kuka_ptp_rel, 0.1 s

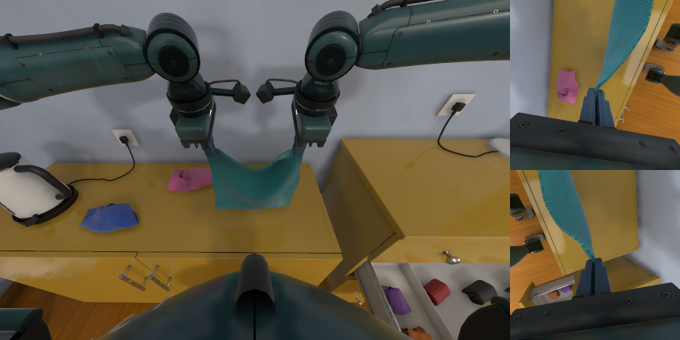R joints 127 32 -110 111 105 -77 -15, 437 -101 562, 26 0 -96, 96 0 26, 3. L joints 110 35 -90 112 95 -91 -13, 436 105 560, 26 0 -97, -97 -1 -26, 3. Torso joints 428. Base. Head 0 43. Camera 112 0 798, 73 0 -68, 0 -100 0

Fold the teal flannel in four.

R: GRIP(0.5)
L: GRIP(0.3)
